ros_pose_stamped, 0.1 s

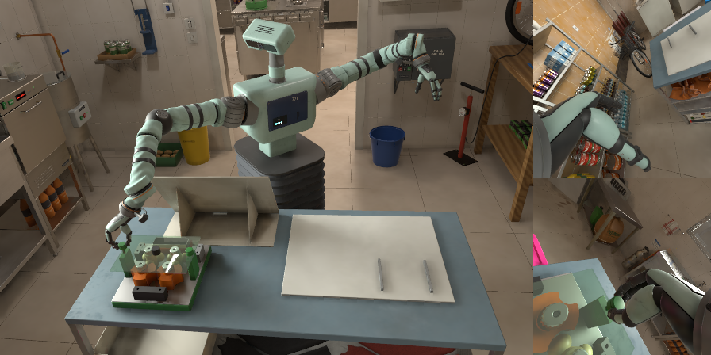R 330 -769 153, 0 0 -100, -28 -96 0, 17, tips 13 24 104, 19 54 105, 5 53 105. L 360 471 330, 0 0 -100, -100 0 0, 81, tips 13 10 103, 18 -89 104, 3 -89 105. Base. Camera 1490 -814 1003, -76 37 -53, 49 87 -9
right_pose: {position: {x: 0.3296, y: -0.7689, z: 0.1532}, orientation: {x: -0.990, y: 0.144, z: 0.002, w: 0.000}}
right_gripper: {position: 0.0175}
right_thumb: {thumb_x: 0.0130, thumb_y: 0.0238, thumb_z: 0.1043}
right_index: {index_x: 0.0194, index_y: 0.0543, index_z: 0.1053}
right_middle: {middle_x: 0.0048, middle_y: 0.0535, middle_z: 0.1048}
left_pose: {position: {x: 0.3599, y: 0.4705, z: 0.3296}, orientation: {x: -0.707, y: 0.707, z: -0.002, w: 0.001}}
left_gripper: {position: 0.0806}
left_thumb: {thumb_x: 0.0127, thumb_y: 0.0103, thumb_z: 0.1033}
left_index: {index_x: 0.0178, index_y: -0.0890, index_z: 0.1043}
left_middle: {middle_x: 0.0034, middle_y: -0.0895, middle_z: 0.1053}
base: {forward: 0.0000, left: 0.0000, turn_left: 0.000}

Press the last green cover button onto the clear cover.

right_pose: {position: {x: 0.3277, y: -0.7694, z: 0.1503}, orientation: {x: -0.990, y: 0.144, z: 0.002, w: 0.000}}
right_gripper: {position: 0.0022}
right_thumb: {thumb_x: 0.0130, thumb_y: 0.0328, thumb_z: 0.1023}
right_index: {index_x: 0.0194, index_y: 0.0473, index_z: 0.1033}
right_middle: {middle_x: 0.0048, middle_y: 0.0505, middle_z: 0.1038}
left_pose: {position: {x: 0.3598, y: 0.4705, z: 0.3296}, orientation: {x: -0.707, y: 0.707, z: -0.002, w: 0.000}}
left_thumb: {thumb_x: 0.0127, thumb_y: 0.0102, thumb_z: 0.1033}
base: {forward: 0.0001, left: 0.0000, turn_left: 0.000}
